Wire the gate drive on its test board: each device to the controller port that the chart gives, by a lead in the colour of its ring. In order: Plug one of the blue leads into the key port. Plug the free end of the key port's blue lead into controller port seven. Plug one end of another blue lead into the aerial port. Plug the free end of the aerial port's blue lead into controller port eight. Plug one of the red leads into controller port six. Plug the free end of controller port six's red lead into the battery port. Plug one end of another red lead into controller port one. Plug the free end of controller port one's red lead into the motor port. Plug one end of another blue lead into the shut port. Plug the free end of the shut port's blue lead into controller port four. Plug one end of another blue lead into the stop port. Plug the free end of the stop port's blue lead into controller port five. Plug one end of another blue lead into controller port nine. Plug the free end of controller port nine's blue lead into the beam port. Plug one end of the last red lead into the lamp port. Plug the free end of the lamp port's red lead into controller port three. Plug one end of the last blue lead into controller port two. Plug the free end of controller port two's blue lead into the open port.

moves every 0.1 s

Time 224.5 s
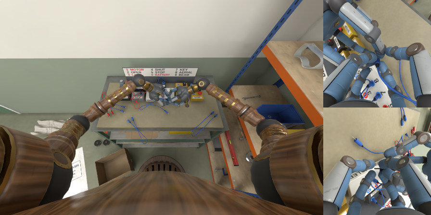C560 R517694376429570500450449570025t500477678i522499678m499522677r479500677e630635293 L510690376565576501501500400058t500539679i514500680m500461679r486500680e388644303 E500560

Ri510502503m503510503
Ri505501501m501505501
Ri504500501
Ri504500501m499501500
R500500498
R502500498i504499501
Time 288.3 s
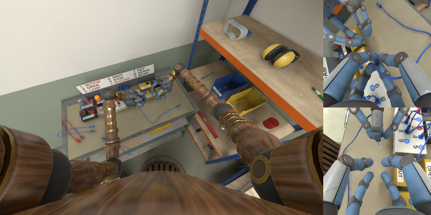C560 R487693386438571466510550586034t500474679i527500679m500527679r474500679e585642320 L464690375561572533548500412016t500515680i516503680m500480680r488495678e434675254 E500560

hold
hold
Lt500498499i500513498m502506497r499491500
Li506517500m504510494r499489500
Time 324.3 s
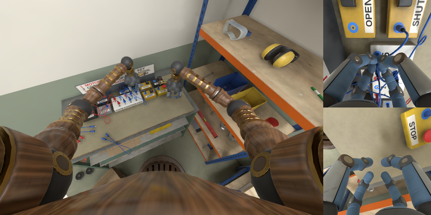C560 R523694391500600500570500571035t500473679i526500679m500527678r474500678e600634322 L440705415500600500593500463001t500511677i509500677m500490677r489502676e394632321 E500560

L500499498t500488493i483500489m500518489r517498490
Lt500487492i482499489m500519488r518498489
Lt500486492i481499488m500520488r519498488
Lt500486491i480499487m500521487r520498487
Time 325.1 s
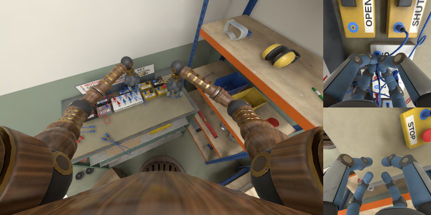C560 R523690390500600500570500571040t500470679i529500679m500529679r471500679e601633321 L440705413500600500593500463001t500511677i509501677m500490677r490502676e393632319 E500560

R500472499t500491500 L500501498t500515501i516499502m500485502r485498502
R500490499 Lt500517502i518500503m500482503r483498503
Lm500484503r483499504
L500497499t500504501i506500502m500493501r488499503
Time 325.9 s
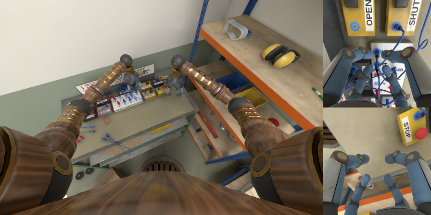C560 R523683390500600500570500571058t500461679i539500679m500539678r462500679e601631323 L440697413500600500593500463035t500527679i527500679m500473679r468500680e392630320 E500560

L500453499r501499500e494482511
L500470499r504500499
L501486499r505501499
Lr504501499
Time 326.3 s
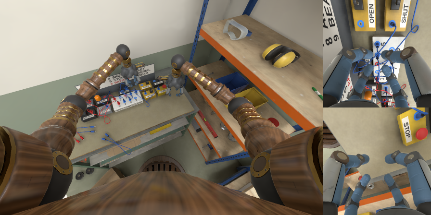C560 R523683390500600500570500571058t500461679i539500679m500539678r462500679e601631323 L440683413500600501593500463034t500527679i527500679m500473679r471499679e389626322 E500560

L501499499
hold
Lr501500500
hold
R501499498
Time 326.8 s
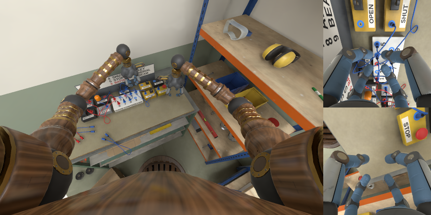C560 R523683390500600500570500571058t500461679i539500679m500539678r462500679e601631323 L440683413500600500593500463034t500527679i527500679m500473679r473500679e389626322 E500560

hold
hold
hold
B500500502
B500500510
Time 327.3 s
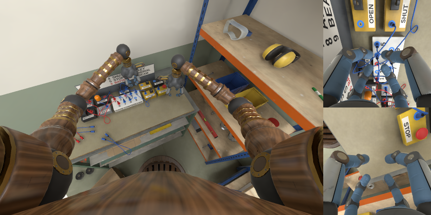C560 R523683390500600500570500571058t500461679i539500679m500539678r462500679e601631323 L440683413500600500593500463034t500527679i527500679m500473679r473500679e389626322 E500560

B500500521
B500500532
B501500542
B501500552
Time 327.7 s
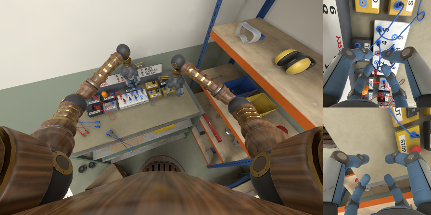C560 R523683390500600500570500571058t500461679i539500679m500539678r462500679e601631323 L440683413499600500593501463034t500527679i527500679m500473679r473500679e389625322 E500560

B500501560
B500501566
B501500572
B501500576
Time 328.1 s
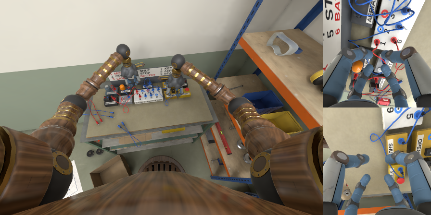C560 R523683390500600500570500571058t500461679i539500679m500539678r462500679e601631322 L440683413500600500593500463034t500527679i527500679m500473679r473500679e389625322 E500560

B500500578
B500500578
B501500577
B501501574
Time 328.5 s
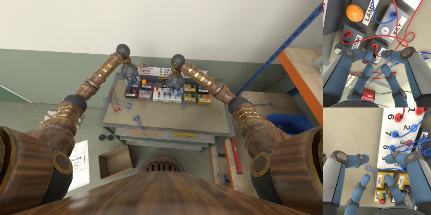C560 R523683390500600500570500571058t500461679i539500679m500539678r462500679e601631323 L440683413500600500593500463034t500527679i527500679m500473679r473500679e389626322 E500560

B501501570
B500500564
B500500557
B500500548
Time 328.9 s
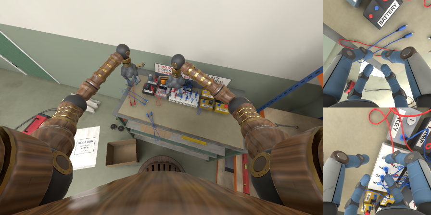C560 R523683389500600500570500571058t500461679i539500679m500539678r462500679e602631322 L440683413500600500593500463034t500527679i527500679m500473679r473500679e390626322 E500560

B501500539
B501500528
B500500517
hold
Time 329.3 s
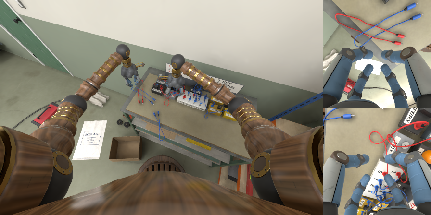C560 R523683390500600500570500571058t500461679i539500679m500539678r462500679e602631323 L440683413500600500593500463034t500527679i527500679m500473679r473500679e390626322 E500560

hold
R503499498 L502499497500501500500 B500500500
R509498495500497503500 L506501494500505500500
R516496490500493507500 L512504491500511500500
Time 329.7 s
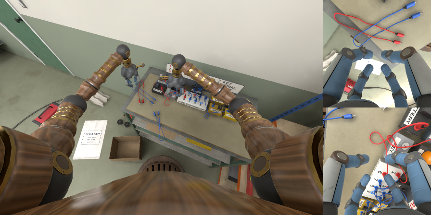C560 R524683389499600500569501572058t500461679i539500679m500539678r462500679e603632321 L441684412500600500592500460034t500527679i527500679m500473679r473500679e389626322 E500560

R526495486502487513500e527518466 L518505487500519500500
R533494484503483518500 L521506484500525500500
R536494483503481521500 L522506483500528500500
R534495483505479522500 L521506484500530500500e501496503
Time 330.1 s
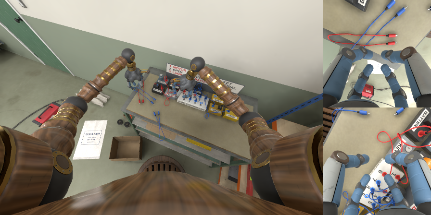C560 R536681383474597501548512587058t500461679i539500679m500539678r462500679e616640303 L449687407500600500573500431034t500527679i527500679m500473679r473500679e389627321 E500560

R532496484508479522500 L519507485500531500500e500494505
R533496484510479523500 L518507485500532500500e500494505
R537495482511479524500 L518507485500535500500e501494506
R537494481512481522500e511509460 L519506485499538500500e502493506
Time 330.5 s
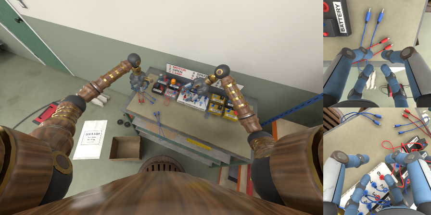C560 R550678376442582501514509599058t500461679i539500679m500539678r462500679e624648280 L458690401500600501530501405034t500527679i527500679m500473679r473500679e388625322 E500560

R530496484509487516500e510503473 L521507483499541500500e503493507
R521497489505492510500e506501486 L521508483500542500500e502491508
R510498494502496504500e502500497 L521508484500543500500e503490509
Re501498502 L520507484499544499500e504490509
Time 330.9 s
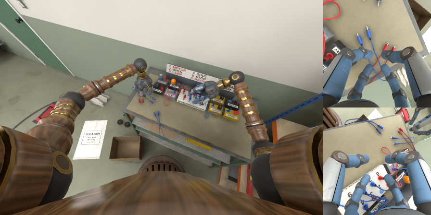C560 R559676372429570500500499600058t500461679i539500679m500539678r462500679e625650271 L467693394499600501467501405034t500527679i527500679m500473679r473500679e388622325 E500560

L519507484499544499500e505490510
L520507484500544500500e506490510
L521507483500544500500e508490511
L521507482499544500500e509489512
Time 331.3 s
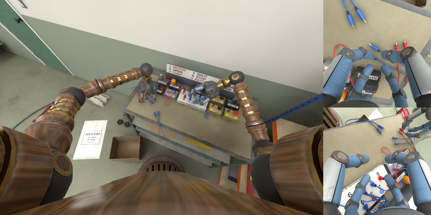C560 R559677371429570500500500600058t500461679i539500679m500539678r462500679e626650271 L476697387499600501415500447034t500527679i527500679m500473679r473500679e390617329 E500560

L522507482499544500500e510490512
L523507482500544500500e512490512
L524509481500544500500e514491512
L525509480499543499500e516492512
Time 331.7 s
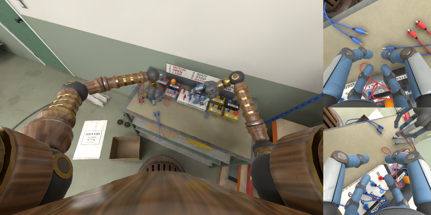C560 R559677371429571500500500600058t500461679i539500679m500539678r462500679e626650271 L487701380499600501401499511034t500527679i527500679m500473679r473500679e394612334 E500560

L527510478499541499500e519494512
L526509479500537500500e520495511
L521507483500527500500e517497508
L514505488500516500500
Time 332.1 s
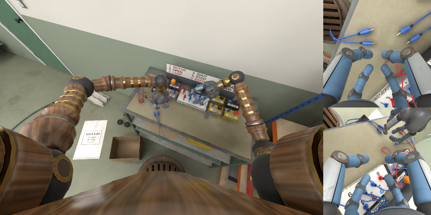C560 R559677371429571500500500600058t500461679i539500679m500539678r462500679e626650271 L497705372499600500418499558034t500527679i527500679m500473679r473500679e402610339 E500560

L506502494500507499500
hold
hold
hold
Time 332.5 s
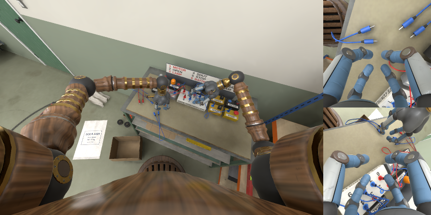C560 R559677371429571500500500600058t500461679i539500679m500539678r462500679e626650271 L500706370500600500425500566034t500527679i527500679m500473679r473500679e403610339 E500560

hold
hold
R499499499
R498499499 L498499499
hold
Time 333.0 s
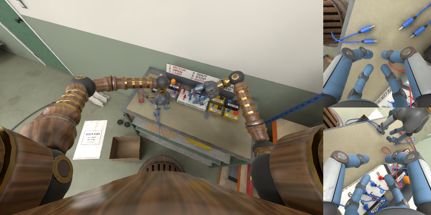C560 R559677371429571500500500600058t500461679i539500679m500539678r462500679e626650271 L499706370500600500424500565034t500527679i527500679m500473679r473500679e403610339 E500560

hold
hold
L495503499
L491508498500499500500
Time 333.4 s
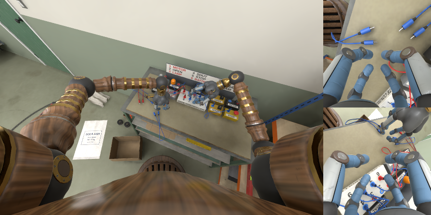C560 R559677371429571500500500600058t500461679i539500679m500539678r462500679e626650271 L498707370500600500424500565034t500527679i527500679m500473679r473500679e402610339 E500560

L485516497500498500500
L481523497500498500500
L485527498500498500500
L491527499
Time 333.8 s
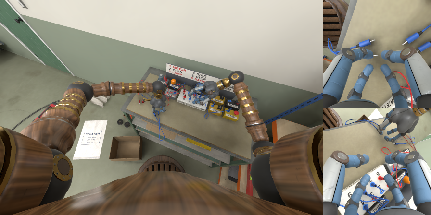C560 R559677371429571500500500600058t500461679i539500679m500539678r462500679e626650271 L492718369500600499422500563034t500527679i527500679m500473679r473500679e399615335 E500560

L496519499e503507497
L499509499e503502500
hold
hold
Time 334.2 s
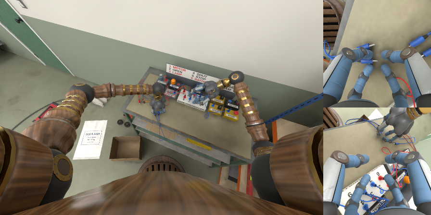C560 R559677372429571500500500600058t500461679i539500679m500539678r462500679e626650271 L492721370499600500422500563034t500527679i527500679m500473679r473500679e400617334 E500560

hold
Lt500495500i494500500m500505500r505500500
Lt500489500i489500500m500511500r511500500
Lt500498499i496500498m500504498r504500498
L499500499t500494498i490500496m500509496r509500496
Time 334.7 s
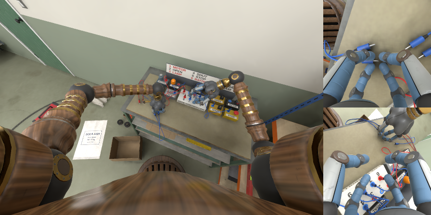C560 R559677372429571500500500600058t500461679i539500679m500539678r462500679e626650271 L492721370500600500422500563021t500519679i520501679m499479679r480500679e400617334 E500560

Lt500493496i487499493m501512493r511500494
Lt500491496i486499493m501513493r512500494
Lt500495497
Lm503509495
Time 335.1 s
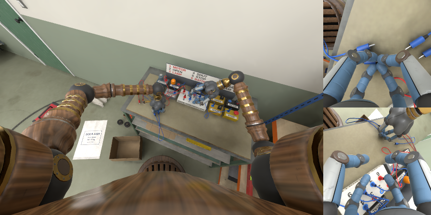C560 R559677371429571500500500600058t500461679i539500679m500539678r462500679e626650271 L492721369500600500422500563009t500513675i515504676m497484676r490500673e400617334 E500560

Lr502500499
hold
hold
hold
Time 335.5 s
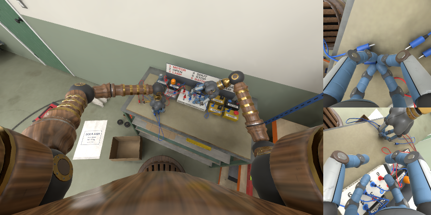C560 R559677371429571500500500600058t500461679i539500679m500539678r462500679e626650271 L492721369500600500422500563009t500513674i515504676m496484675r490500673e400617334 E500560

hold
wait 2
L499495499
L499487499500498499500
L500468499500490494500
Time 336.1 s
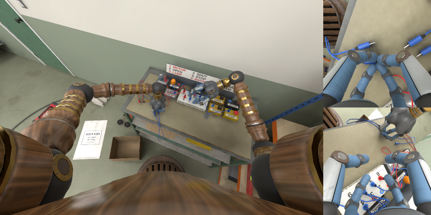C560 R559677371429571500500500600058t500461679i539500679m500539678r462500679e626650271 L492717369501600500420501561009t500513674i515504676m496484675r490500673e398616334 E500560

L503451499499480489500
L512448500496469484500e474506483
L524455499493462480500e483519478
L535470500490460478500e495534474
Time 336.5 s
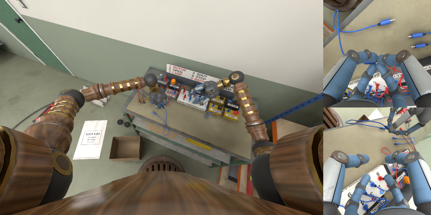C560 R559677372429571500500500600058t500461679i539500679m500539678r462500679e626650271 L501697370526596500405526516009t500513674i515504676m496484675r490500673e388619327 E500560

L542483501487460477500e506543471
L546494501483461477500e516547470
L548499502480463477500e523547469
L550501501479467478500e530544472
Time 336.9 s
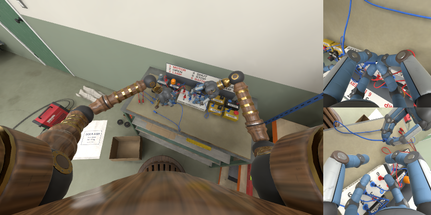C560 R559677372429571500500500600058t500461679i539500679m500539678r462500679e626650271 L522694371556583499426550455009t500513674i515504676m496484675r490500673e394638315 E500560

L550501500480472480500e533537476
L539501500485480486500e527525485
L525501500492489492500
L511500500497495496500
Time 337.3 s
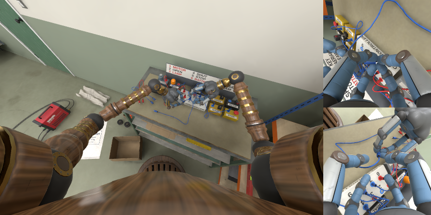C560 R559677372429571500500500600058t500461679i539500679m500539678r462500679e625650271 L537694372570572500449549430009t500513674i515504676m496484675r490500673e404649308 E500560

R498499499 L503500498
hold
hold
R495503499 L499499499
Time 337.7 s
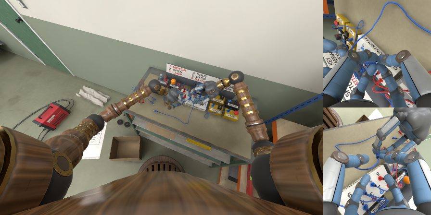C560 R558677372429571500500500600058t500461679i539500679m500539678r462500679e626650271 L537694372570571500450550429009t500513674i515504676m496484675r490500673e405650307 E500560

R490508499500500501500
R481516499
R474522499500500502500
R472523499
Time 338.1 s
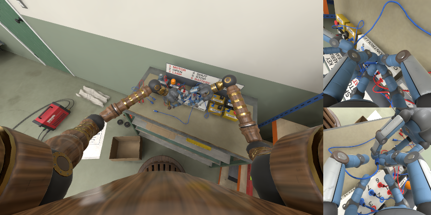C560 R550685372427569499499501600058t500461679i539500679m500539678r462500679e621653271 L537694372570571500450550429009t500513674i515504676m496484675r490500673e405650307 E500560

R476521498e488507501
R484514499
R492506498
R497501499
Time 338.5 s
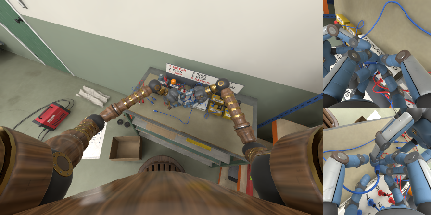C560 R544690372427569499499500600058t500461679i539500679m500539678r462500679e617656271 L538694372570571500450550429009t500513674i515504676m496484675r490500673e405650307 E500560

hold
R499499499
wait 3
Ri489500501r511500501
hold
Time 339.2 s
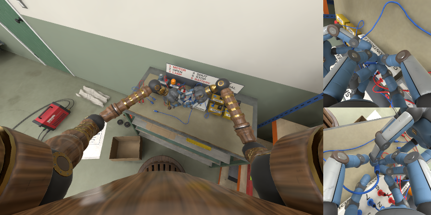C560 R544690372427569499499500600058t500461679i537500679m500539678r463500679e617656271 L538694372570571500450550429009t500513674i515504676m496484675r490500673e405650307 E500560

Ri489500501r511500501
Ri489500500r511500500
Ri489500500r511500500
Ri489500499r511500499
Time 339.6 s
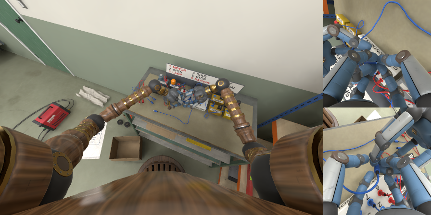C560 R544690372427569499499500600058t500461679i523500681m500539678r477500680e617656271 L537694372570571500450550429009t500513674i515504676m496484675r490500673e405650307 E500560

Ri489500498r511500498
Rr507500499
Rr505500499
Ri495500499r508500498
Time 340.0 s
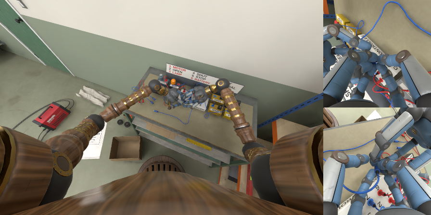C560 R544690372427569499499500600058t500461679i515500680m500539678r484500680e617656271 L537694372570571500450550429009t500513674i515504676m496485675r490500673e405650307 E500560

Ri493500497r510500496
Ri490500496r512500495
Ri488500494r514500493 Li491496495
Ri486500492r515500491
Ri485500491
R497499499
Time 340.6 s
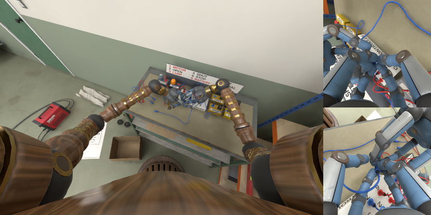C560 R544690372427569499499500600058t500461679i514500680m500539678r486500680e617656271 L537694372570571500450550429009t500513674i515504676m496485675r490500673e405650307 E500560

hold
hold
hold
Lt500501500i493496496m504506497r500499500
Lt500506502i500496499m504499500r494499503
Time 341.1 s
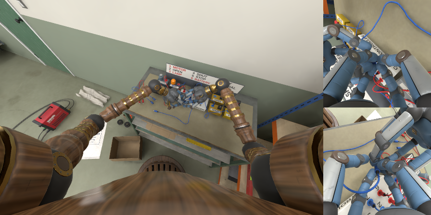C560 R544690372428569499499500600058t500461679i514500680m500539678r486500680e617656271 L537694372570571500450550429009t500513674i515504676m496485675r490501673e405650307 E500560

Lt500511504i509496502m504491503r486499506
Lt500512504i512496503m504489503r484500506
Li512496503m504489503
Li509498502m503492502
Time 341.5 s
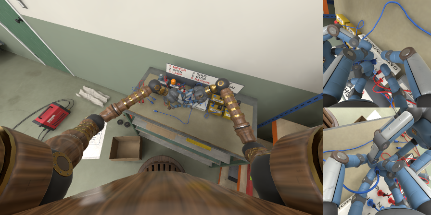C560 R544690372427569499499500600060t500461679i514500680m500540679r486500680e617656271 L537694372570571500450550429031t500526679i525500678m500475678r475500679e405650307 E500560

Li507499502m502493502
Li506500502r499500500
Lm499496502
L498500499
L493499499
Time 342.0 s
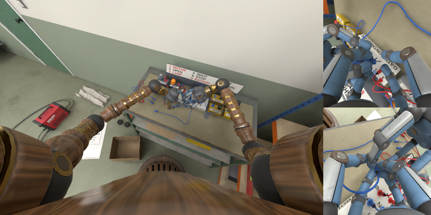C560 R544690372427569499499500600062t500460680i514500680m500541679r486500680e617656271 L537694372570571500450550429036t500527679i529498679m502471680r473500679e405650307 E500560

L486496499m498499501
R499499498 L482491502i501502501
L482486509i498501500m499502499
L483482515i496501499m500503499
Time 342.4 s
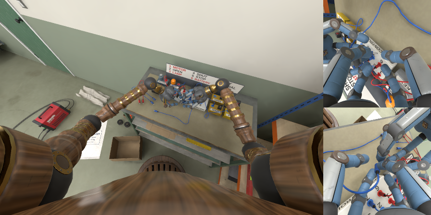C560 R544690372427569499499500600059t500461679i514501680m500540679r486500680e617656271 L530690375570571501450550429036t500527679i531500680m500471680r473500679e401649306 E500560

L484482517m500503499
L487486513m500502499
L493493505
hold
